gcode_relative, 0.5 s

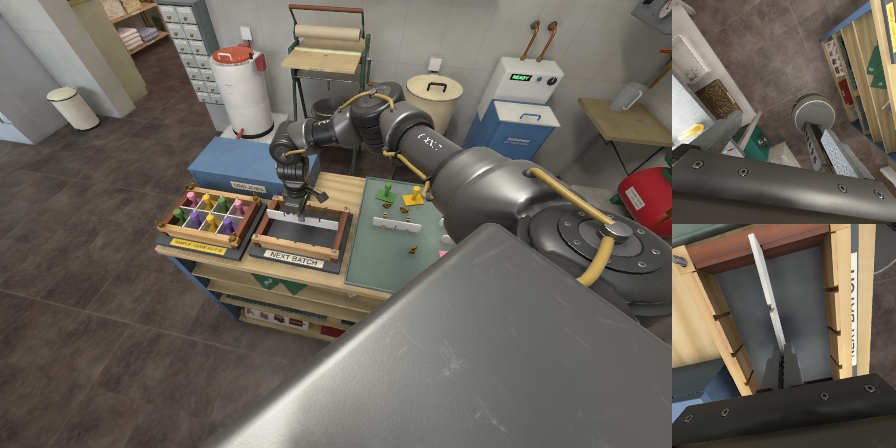R 598 -262 955, 0 0 -100, -66 75 0, 3. L 414 481 1359, 0 0 -100, 0 -100 0, 110. Base. Head -36 53. Camera 110 -44 1605, 49 -36 -80, -59 -81 0

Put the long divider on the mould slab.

T1 G91 G1 X0.2 Y0.3 Z-26.1 A0.0 B0.0 C0.0 S0.3
